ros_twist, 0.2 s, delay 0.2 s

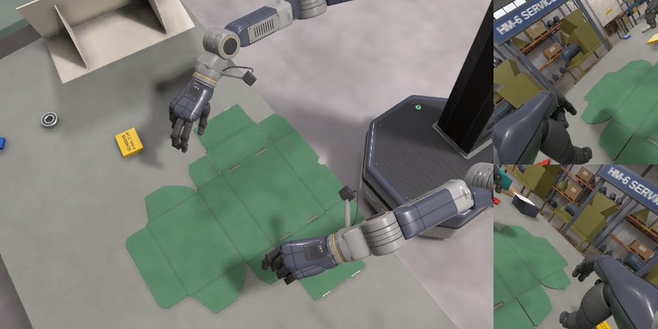R 806 -196 903, 38 18 -91, 83 37 42, 63, tips 15 8 124, 24 86 125, 6 86 125, -10 40 67, -21 39 60. L 810 187 902, 38 -18 -91, -82 38 -42, 41, tips 15 -8 125, 15 -85 126, 6 -44 74, -10 -40 66, -21 -39 59. Base. Camera 978 465 1989, -20 -42 -88, -83 56 -8

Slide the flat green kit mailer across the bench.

right_twist: {linear: {x: 0.000, y: 0.001, z: -0.008}, angular: {x: 0.00, y: 0.00, z: 0.00}}
right_gripper: {position: 0.062}
right_thumb: {thumb_x: 0.000, thumb_y: 0.000, thumb_z: 0.000}
right_index: {index_x: 0.000, index_y: 0.000, index_z: 0.000}
right_middle: {middle_x: 0.000, middle_y: 0.000, middle_z: 0.000}
right_ring: {ring_x: 0.000, ring_y: 0.000, ring_z: 0.000}
right_little: {little_x: 0.000, little_y: 0.000, little_z: 0.000}
left_twist: {linear: {x: 0.003, y: 0.001, z: -0.007}, angular: {x: 0.00, y: 0.00, z: 0.00}}
left_gripper: {position: 0.042}
left_thumb: {thumb_x: 0.000, thumb_y: 0.000, thumb_z: 0.000}
left_index: {index_x: 0.000, index_y: 0.000, index_z: 0.000}
left_middle: {middle_x: 0.000, middle_y: 0.000, middle_z: 0.000}
left_ring: {ring_x: 0.000, ring_y: 0.000, ring_z: 0.000}
left_little: {little_x: 0.000, little_y: 0.000, little_z: 0.000}
cmd_vel: {linear: {x: 0.000, y: 0.000}, angular: {z: 0.00}}
